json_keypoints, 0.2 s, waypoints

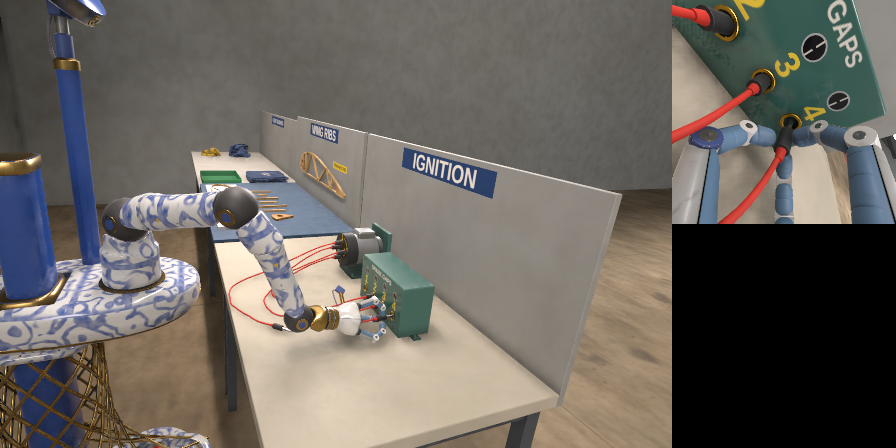R 702 -231 44, 98 1 -17, 9 -88 47, 20, tips 0 -18 133, 16 9 132, -16 9 132. Base. Camera 198 -1091 625, 35 89 -30, 93 -35 7
{"arm": {"points": [583.8, -232.0, 65.0, 700.0, -212.9, 34.6, 703.8, -248.5, 53.6], "thumb": [0.0, -18.4, 132.7], "index": [15.8, 8.7, 132.3], "middle": [-15.8, 9.2, 132.4]}, "base": [0.0, 0.0, 0.000]}

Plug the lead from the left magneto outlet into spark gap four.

{"arm": {"points": [584.1, -232.1, 65.7, 700.1, -212.9, 34.6, 704.0, -248.2, 53.3], "thumb": [0.0, -18.5, 132.7], "index": [15.4, 8.9, 132.4], "middle": [-15.5, 8.8, 132.3]}, "base": [-0.1, 0.1, 0.000]}
